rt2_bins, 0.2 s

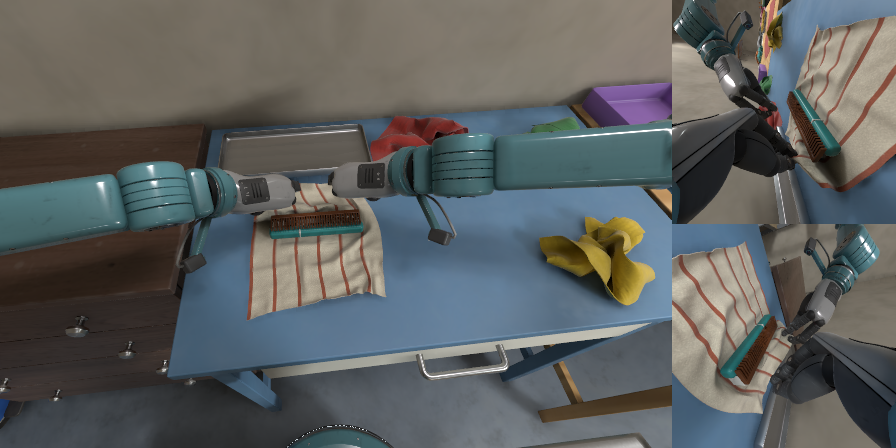R 543 -69 849, 60 2 -80, 10 99 10, 0, tips 12 40 124, 22 47 125, 5 50 125. L 543 58 838, 60 -2 -80, -10 99 -10, 0, tips 12 -41 124, 22 -49 125, 4 -54 125. Base. Head -6 54. Camera 179 -7 1261, 58 -6 -81, -10 -99 0

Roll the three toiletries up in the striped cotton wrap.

0 119 128 128 127 110 128 254 128 128 128 128 128 128 128 128 128 122 128 128 128 110 128 254 128 128 128 128 128 128 128 128 128 128 128 128 128 128
